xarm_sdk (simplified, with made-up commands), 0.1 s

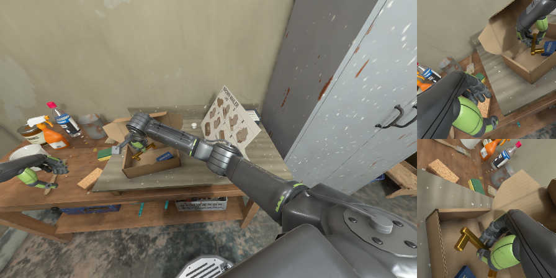R 621 72 189, 11 -14 -98, 80 60 0, 7, tips 16 33 124, 22 56 126, 4 55 125, -13 51 122, -27 52 109. L 529 322 253, 2 -19 -98, -94 34 -8, 34, tips 15 -22 124, 21 -71 126, 4 -71 125, -13 -72 121, -28 -74 110. Base. Head -24 43. Camera 100 -31 662, 67 -30 -68, -41 -91 0
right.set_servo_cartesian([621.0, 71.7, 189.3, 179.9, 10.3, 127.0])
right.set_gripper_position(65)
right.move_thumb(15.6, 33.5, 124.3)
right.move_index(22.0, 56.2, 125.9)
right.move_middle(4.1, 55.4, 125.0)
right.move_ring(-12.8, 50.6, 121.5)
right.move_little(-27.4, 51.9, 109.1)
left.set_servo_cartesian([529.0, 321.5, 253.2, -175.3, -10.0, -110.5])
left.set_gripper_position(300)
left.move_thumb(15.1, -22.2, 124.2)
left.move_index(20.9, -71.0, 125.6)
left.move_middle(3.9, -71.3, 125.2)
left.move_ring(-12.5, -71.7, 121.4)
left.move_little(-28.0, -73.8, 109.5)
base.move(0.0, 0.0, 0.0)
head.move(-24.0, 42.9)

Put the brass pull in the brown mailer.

right.set_servo_cartesian([629.5, 75.8, 160.0, 179.8, 10.3, 127.3])
right.set_gripper_position(0)
right.move_thumb(15.0, 55.6, 116.2)
right.move_index(19.9, 42.8, 119.9)
right.move_middle(4.6, 47.5, 121.0)
right.move_ring(-12.3, 49.1, 120.7)
right.move_little(-27.5, 51.8, 109.1)
left.set_servo_cartesian([529.3, 321.9, 252.5, -175.3, -10.0, -110.5])
left.set_gripper_position(296)
left.move_thumb(15.3, -22.2, 124.2)
left.move_index(20.5, -71.9, 125.5)
left.move_middle(3.7, -71.0, 125.6)
left.move_ring(-12.5, -71.5, 121.3)
left.move_little(-27.8, -73.1, 109.3)
base.move(0.0, 0.3, 0.0)
